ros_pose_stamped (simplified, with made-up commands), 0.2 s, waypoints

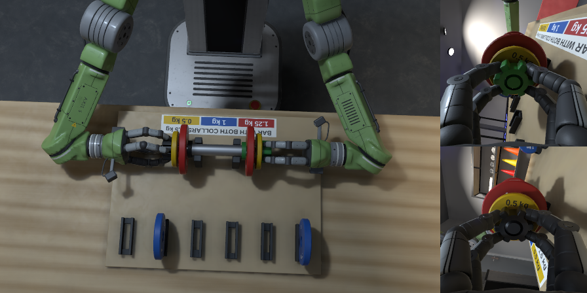R 485 -127 88, -1 100 0, 24 0 -97, 28, tips 18 -23 145, 18 22 145, -18 24 146, -18 -21 145. L 482 123 88, 1 -100 0, -25 0 -97, 29, tips 18 22 145, 18 -23 145, -18 -22 144, -18 23 145. Base. Camera 768 19 1327, -23 -1 -97, -4 100 0
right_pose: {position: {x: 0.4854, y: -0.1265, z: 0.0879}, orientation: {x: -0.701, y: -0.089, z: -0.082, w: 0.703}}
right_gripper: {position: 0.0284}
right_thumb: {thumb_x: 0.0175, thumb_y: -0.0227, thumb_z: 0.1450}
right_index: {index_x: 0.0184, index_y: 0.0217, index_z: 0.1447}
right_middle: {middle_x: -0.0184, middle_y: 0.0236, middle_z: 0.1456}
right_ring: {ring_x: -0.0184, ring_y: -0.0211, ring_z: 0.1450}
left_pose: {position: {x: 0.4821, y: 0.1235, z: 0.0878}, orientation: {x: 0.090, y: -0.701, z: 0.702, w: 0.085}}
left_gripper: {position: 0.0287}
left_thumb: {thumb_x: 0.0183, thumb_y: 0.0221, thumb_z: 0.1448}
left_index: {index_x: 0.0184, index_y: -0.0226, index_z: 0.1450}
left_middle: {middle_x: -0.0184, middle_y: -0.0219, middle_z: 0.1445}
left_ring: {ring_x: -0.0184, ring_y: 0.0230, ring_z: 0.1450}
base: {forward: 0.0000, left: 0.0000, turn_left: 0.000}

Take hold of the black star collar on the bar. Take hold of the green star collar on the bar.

right_pose: {position: {x: 0.4856, y: -0.1267, z: 0.0882}, orientation: {x: -0.701, y: 0.081, z: 0.087, w: 0.703}}
right_gripper: {position: 0.0139}
right_thumb: {thumb_x: 0.0185, thumb_y: -0.0127, thumb_z: 0.1420}
right_index: {index_x: 0.0184, index_y: 0.0077, index_z: 0.1397}
right_middle: {middle_x: -0.0184, middle_y: 0.0076, middle_z: 0.1406}
right_ring: {ring_x: -0.0184, ring_y: -0.0061, ring_z: 0.1400}
left_pose: {position: {x: 0.4821, y: 0.1232, z: 0.0870}, orientation: {x: -0.081, y: -0.706, z: 0.699, w: -0.081}}
left_gripper: {position: 0.0138}
left_thumb: {thumb_x: 0.0183, thumb_y: 0.0121, thumb_z: 0.1418}
left_index: {index_x: 0.0184, index_y: -0.0076, index_z: 0.1400}
left_middle: {middle_x: -0.0184, middle_y: -0.0069, middle_z: 0.1395}
left_ring: {ring_x: -0.0184, ring_y: 0.0080, ring_z: 0.1400}
